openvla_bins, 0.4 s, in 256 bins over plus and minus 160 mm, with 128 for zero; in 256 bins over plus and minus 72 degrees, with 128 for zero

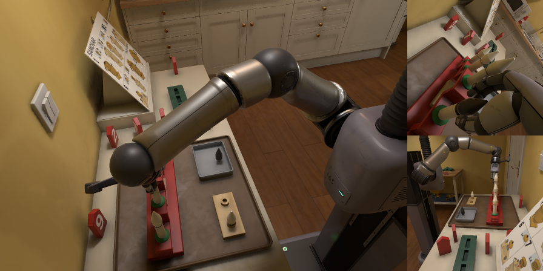R -122 110 602, 6 73 68, -7 -68 73, 30, tips 13 18 104, 20 61 105, 5 61 105, -8 34 55. Base. Camera 666, -6 -73 -68

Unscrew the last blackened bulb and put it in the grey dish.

129 127 129 128 128 127 56 128 133 128 128 123 128 128 122 128 128 128 128 128 128 128
